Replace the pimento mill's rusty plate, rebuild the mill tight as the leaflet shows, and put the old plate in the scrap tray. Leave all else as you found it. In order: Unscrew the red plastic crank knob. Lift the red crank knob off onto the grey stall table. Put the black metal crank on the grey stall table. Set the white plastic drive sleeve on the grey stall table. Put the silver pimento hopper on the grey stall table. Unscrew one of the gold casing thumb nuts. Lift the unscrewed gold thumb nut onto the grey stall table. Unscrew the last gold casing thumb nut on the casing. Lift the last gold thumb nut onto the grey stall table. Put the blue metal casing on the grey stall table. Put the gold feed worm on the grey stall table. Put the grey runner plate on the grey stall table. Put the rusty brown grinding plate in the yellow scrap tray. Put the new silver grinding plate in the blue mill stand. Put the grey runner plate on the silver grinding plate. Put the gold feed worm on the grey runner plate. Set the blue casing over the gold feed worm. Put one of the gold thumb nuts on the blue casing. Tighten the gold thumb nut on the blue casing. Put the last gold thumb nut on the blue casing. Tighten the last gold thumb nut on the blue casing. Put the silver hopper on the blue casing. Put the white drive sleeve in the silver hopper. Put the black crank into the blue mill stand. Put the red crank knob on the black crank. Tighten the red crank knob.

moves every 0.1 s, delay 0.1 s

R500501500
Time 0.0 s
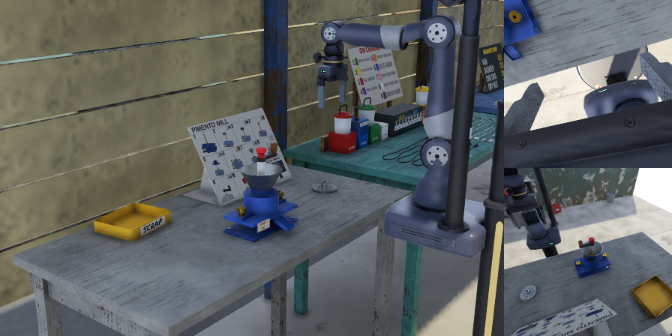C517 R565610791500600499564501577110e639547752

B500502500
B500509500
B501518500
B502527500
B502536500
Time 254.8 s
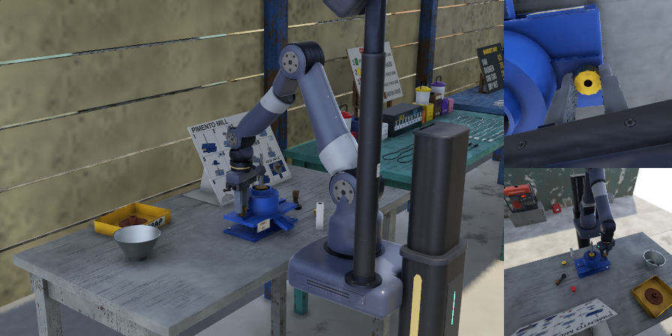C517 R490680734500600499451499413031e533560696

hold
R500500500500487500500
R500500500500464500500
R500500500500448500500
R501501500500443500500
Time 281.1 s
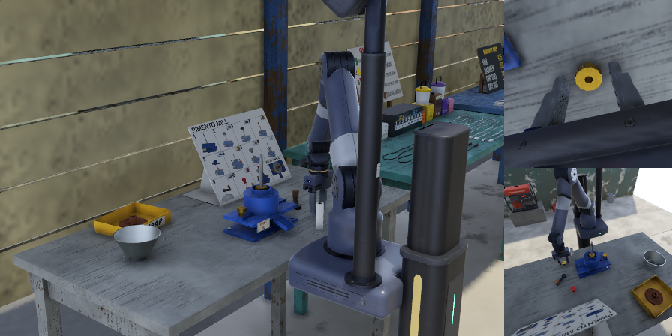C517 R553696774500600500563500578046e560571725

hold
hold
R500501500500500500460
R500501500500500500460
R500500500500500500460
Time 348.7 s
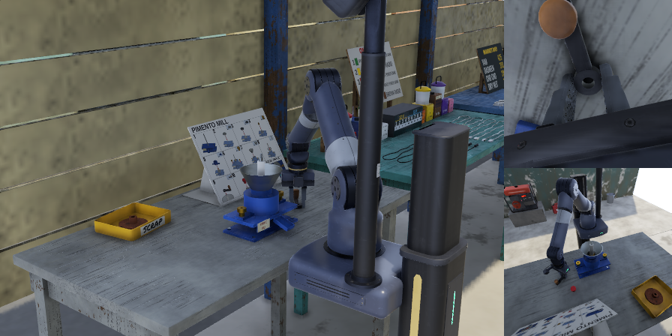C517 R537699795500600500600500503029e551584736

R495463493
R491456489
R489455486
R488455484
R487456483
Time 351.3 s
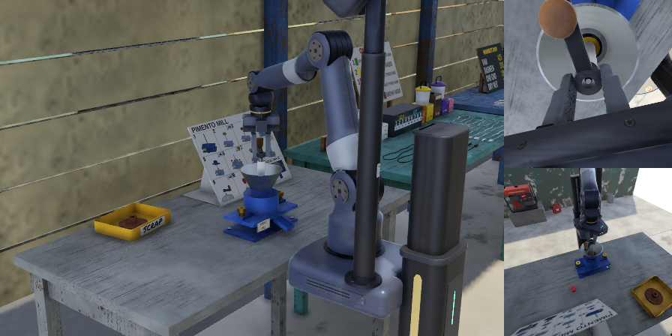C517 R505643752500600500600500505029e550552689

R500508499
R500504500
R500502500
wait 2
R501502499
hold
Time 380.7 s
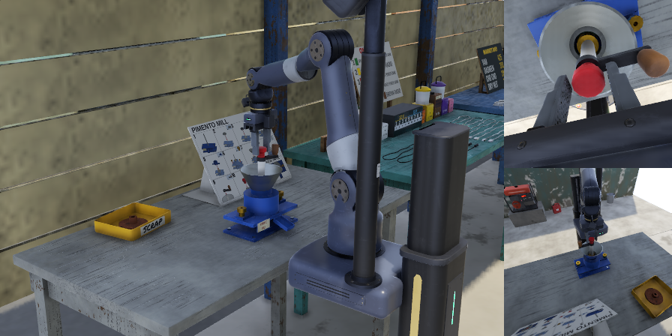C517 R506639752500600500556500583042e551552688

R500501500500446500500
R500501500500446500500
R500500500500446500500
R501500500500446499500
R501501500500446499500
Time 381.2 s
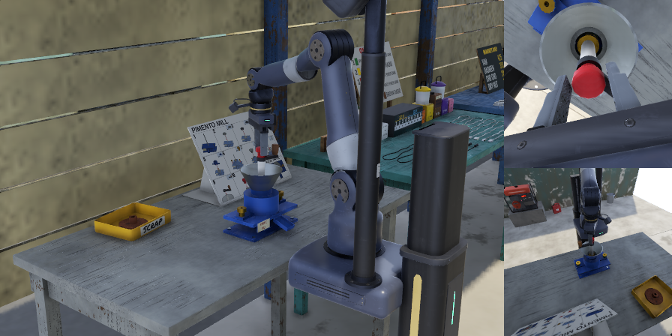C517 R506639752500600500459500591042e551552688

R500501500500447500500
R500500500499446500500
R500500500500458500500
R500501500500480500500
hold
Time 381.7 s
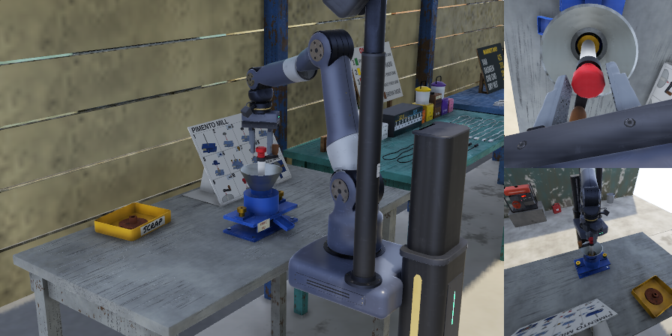C517 R506639752500600500402500519042e551552688

hold
hold
R501501500500500500460
R501501500500500500460
R500500500500500500463
hold
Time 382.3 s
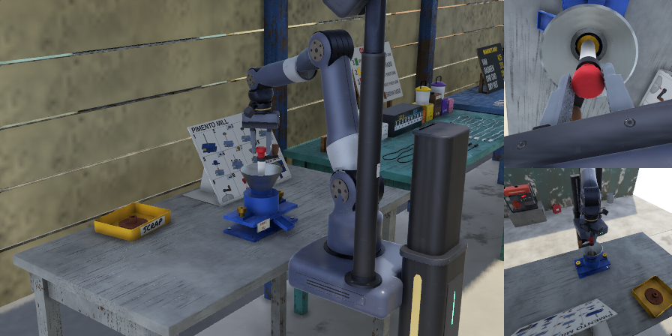C517 R505639752500600500401500515033e551552688

R501500499500512500500
R501500499500534500500
R501500499500549500500
R501500500500554500500
R501500500501555500500
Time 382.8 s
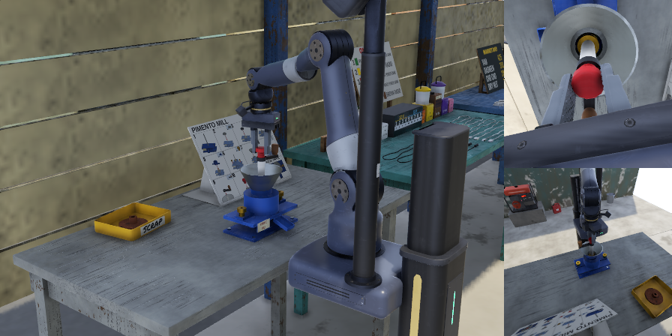C517 R505639752500600500416500554030e551552688

R501500499501555500500
R501500499501554500500
R501500499501555500500
R501500499501554500500
R501500499501554500500
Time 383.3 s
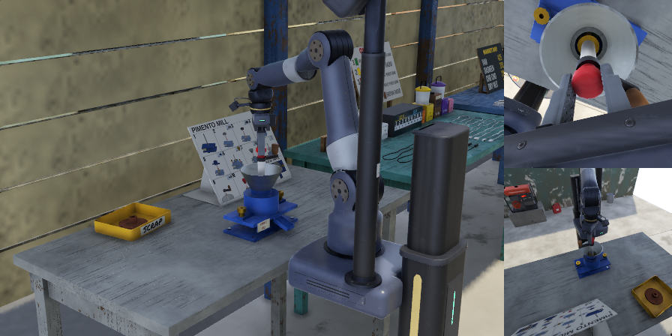C517 R505639752500600499502501600030e551552688

R501500499501555500500
R501500499501555500500
R501500499501554499500
R501500499501555499500
R501500499501554499500
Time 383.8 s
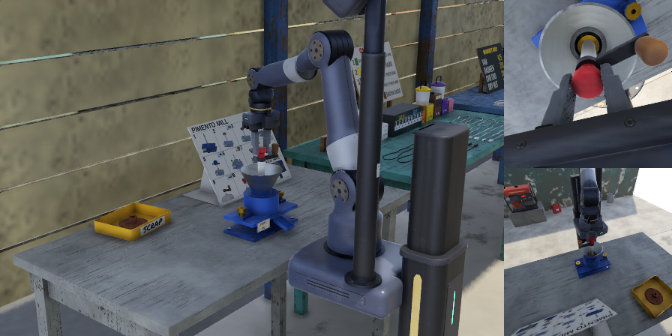C517 R505639752499600499586501550030e551552688

R501500499501555499500
R501500499501556499500
R501500499501554499500
R501500499500554499500
R501500499500554499500
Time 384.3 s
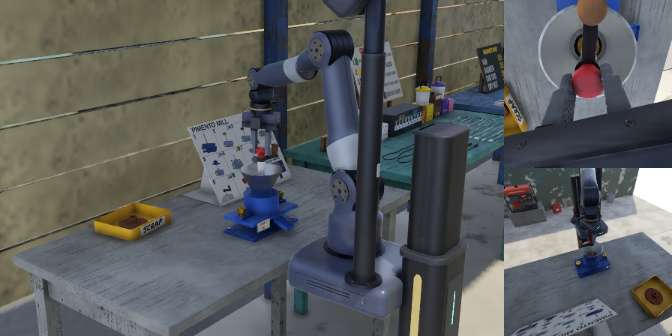C517 R506640752499600500588501452030e551552688

R501500499500554500500
R500500499500554500500
R500500499500554500500
R500500499500554500500
R500500499500553500500
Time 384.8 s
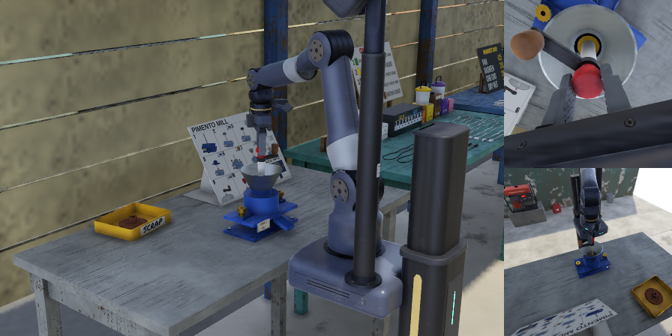C517 R506640752500600500505500400030e551552688

R500500499500554500500
R500500499500542500500
R500500499501521500500
hold
hold
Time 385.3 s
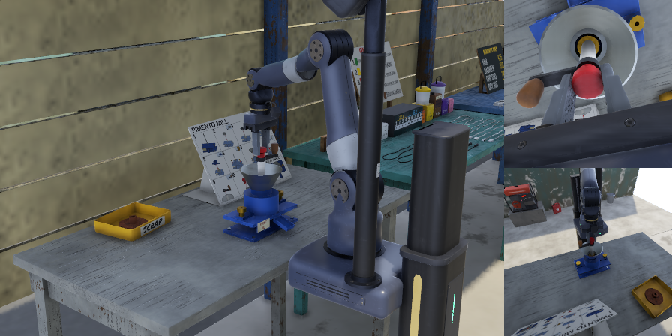C517 R506640752500600500433500425030e551552688

R501500499500500500512
hold
hold
hold
R500501500500496500500
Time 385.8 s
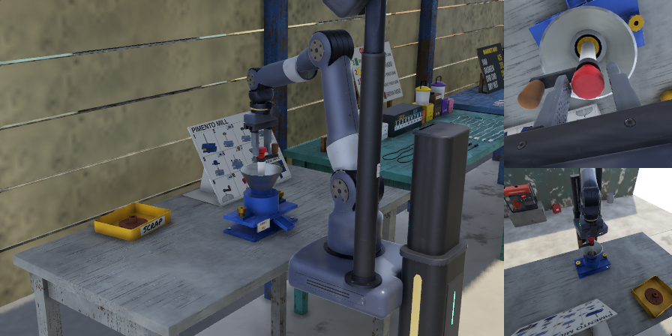C517 R506639752500600499433500426042e551552688

R500501500500477500500
R500501501500457500500
R500501500500448500500
R500500500500446500500
R500500500500446500500
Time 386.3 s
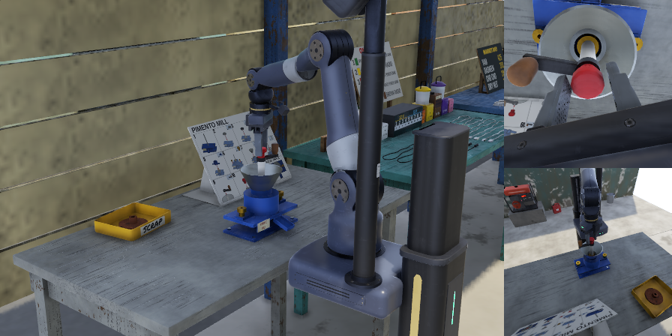C517 R506640752500600500480500402042e551552688

R501501500500447500500
R501501500500446500500
R500500500500447500500
R500501500499447499500
R500501500499447499500
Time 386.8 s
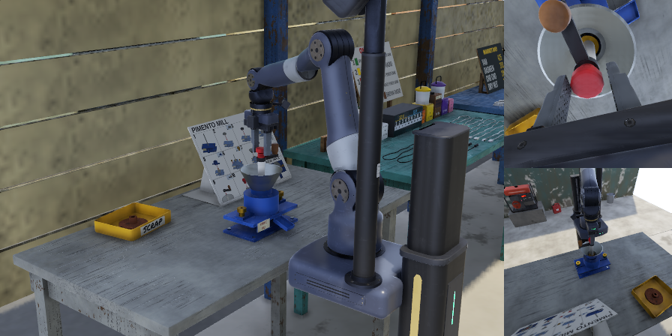C517 R506639752500600500574501432042e551552688

R500501500500446500500
R501500500500446500500
R501500500500446500500
R500501500499446500500
R500501499499446500500
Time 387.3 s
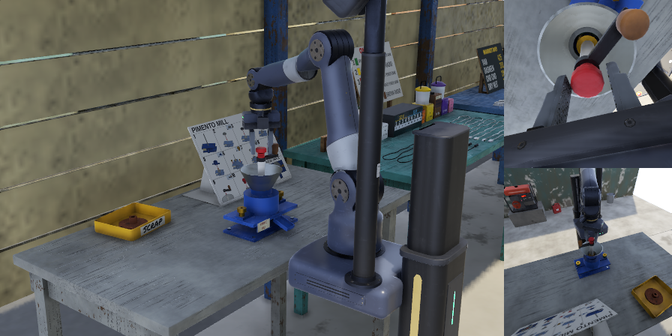C517 R506639752500600500596500526042e551552688

R500501500500446500500
R501500500500447500500
R501500500500447499500
R500501500500446499500
R500501500500447500500
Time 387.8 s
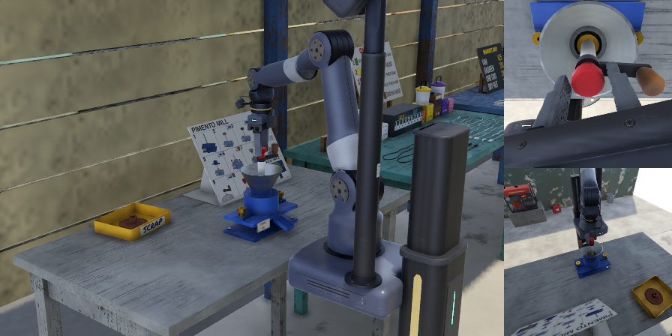C517 R506639752500600500528500596042e551552688

R500501500500446500500
R500500500500446500500
R500501500499447500500
R501501500499446500500
R501501500500446500500
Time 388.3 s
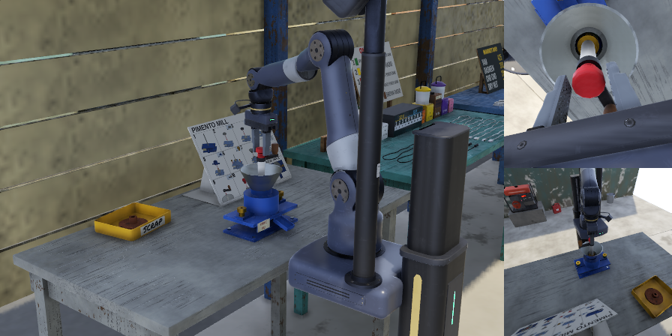C517 R506640752500600500433500574042e551552688

R500500499500451500460
R500500499500470500460
R500500500500489500460
R501501500500498500466
hold
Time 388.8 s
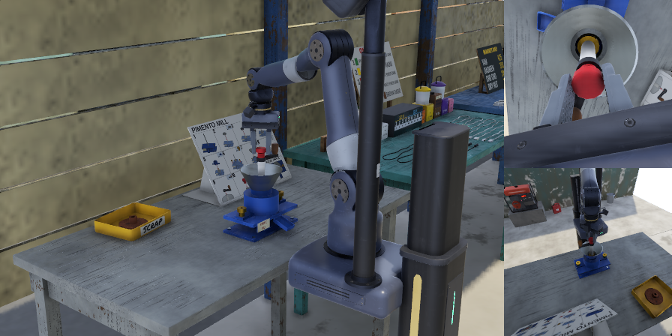C517 R505639752500600500401500515032e551552688

hold
hold
hold
R501501500500524500500
R501501500501548500500
R501501500501557500500
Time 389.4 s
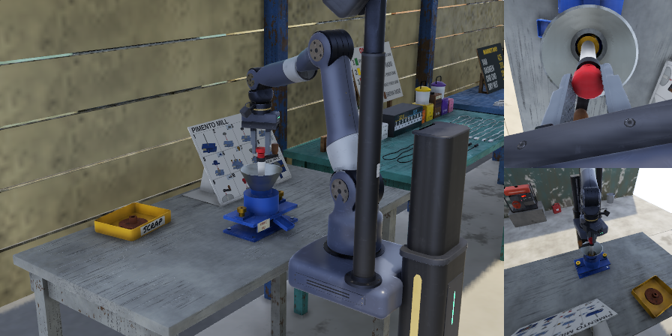C517 R505640752500600500408500538030e551552688

R501501500501558500500
R501501500501558500500
R502501500501559500500
R502501500501559500500
R502501499501557500500
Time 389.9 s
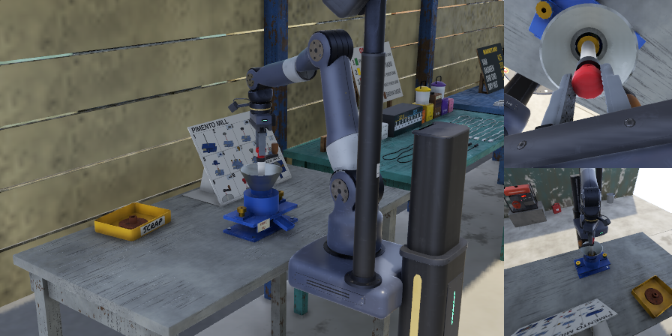C517 R505640752500600499490501600030e551552688

R502501499501558500500
R502501499501558500500
R502501499501558500500
R502501499501559499500
R502501498501559499500
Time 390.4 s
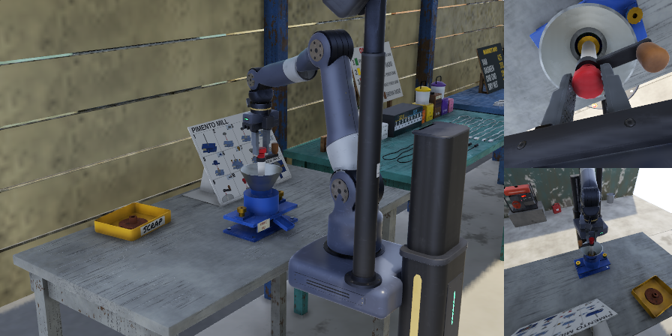C517 R505640752499600500583501555030e551552688

R501501498501558499500
R501501498500558499500
R501501498500558499500
R501501498500558499500
R501501498500558499500
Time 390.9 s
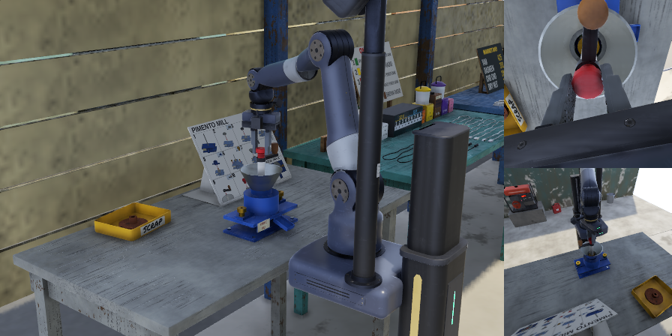C517 R506640753499600500588501453030e551552688

R500501498500559500500
R500501498500559500500
R500501499500559500500
R500501499500556500500
R500501499500538500500
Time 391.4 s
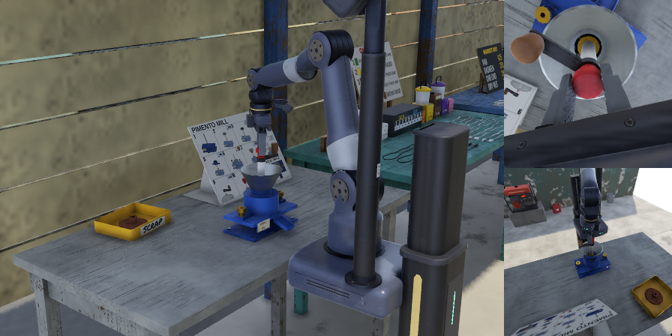C517 R506640752500600500502500400030e551552688

R500501499500515500500
hold
hold
R500501499500504500516
hold
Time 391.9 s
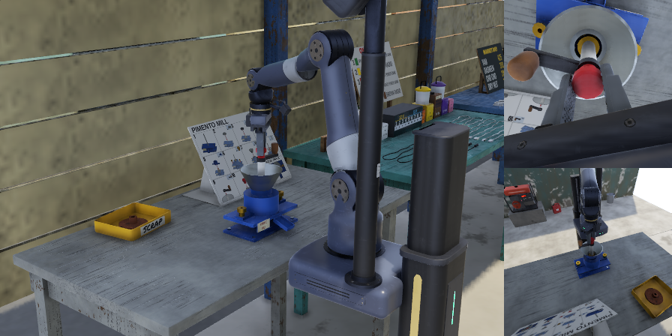C517 R506640752500600500482500402030e551552688

hold
R500500500
hold
hold
hold
R500489500
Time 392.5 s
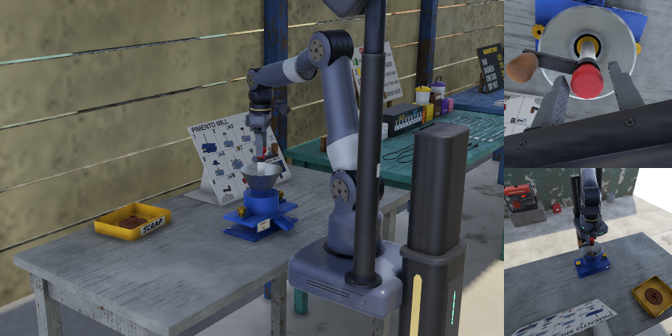C517 R506640752500600500479500402046e551552688

R501477499500500500540
R505473493500500500540
R510475487500500500540
R516477478500500500532
R520479472
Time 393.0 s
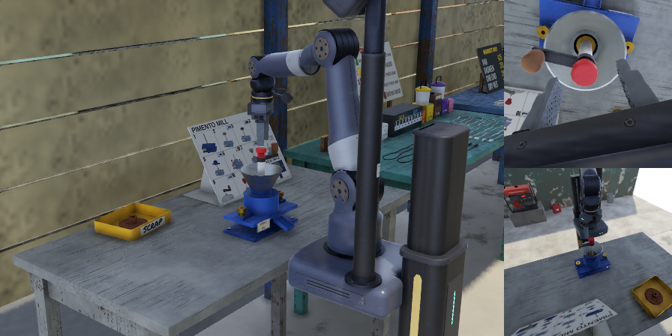C517 R508629749500600500479500402067e555550683

R521480470
R519481472
R515483478
R511487485
R506494492
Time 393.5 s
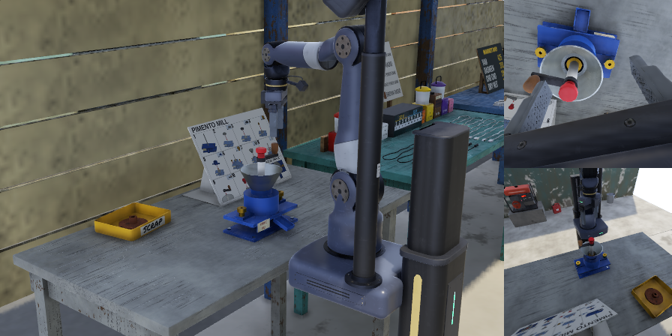C517 R518618735500600500479500402090e566547667

hold
hold
hold
hold
hold
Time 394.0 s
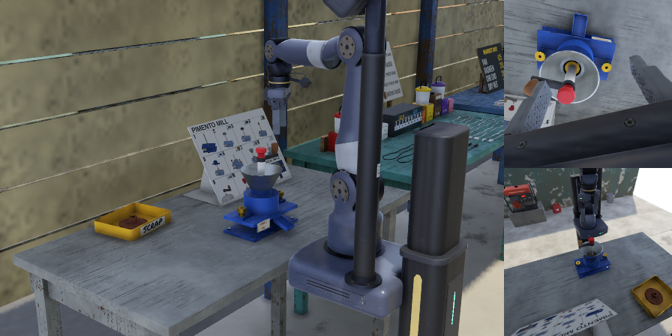C517 R519616733500600500480500402090e567547665

hold
hold
hold
hold
hold
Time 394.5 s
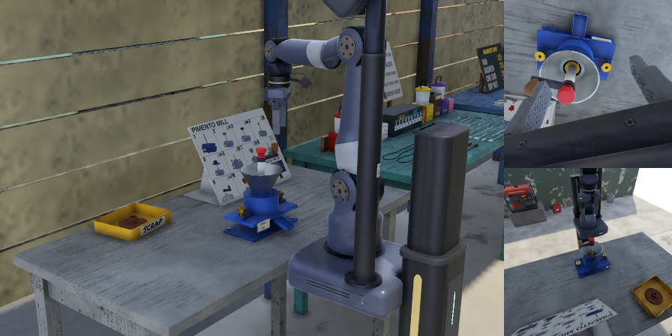C517 R519616733500600500480500402090e567547665

done
